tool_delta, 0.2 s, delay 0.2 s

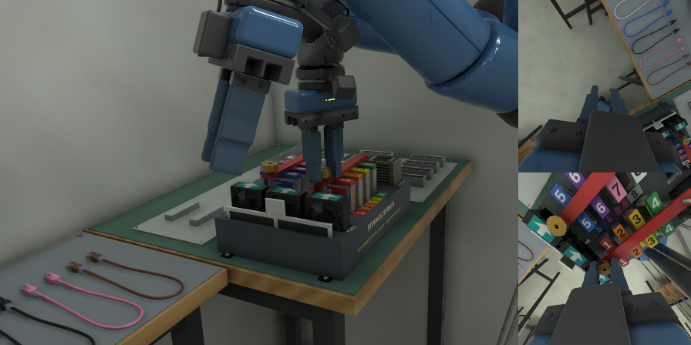R 81 224 731, 1 100 0, 91 0 42, 24. L -39 114 439, -33 94 -10, -29 0 96, 25. Base. Camera 352, -2 29 96, 100 7 0

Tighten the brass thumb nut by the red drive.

R502499500500501603496 L500500500 B500500500
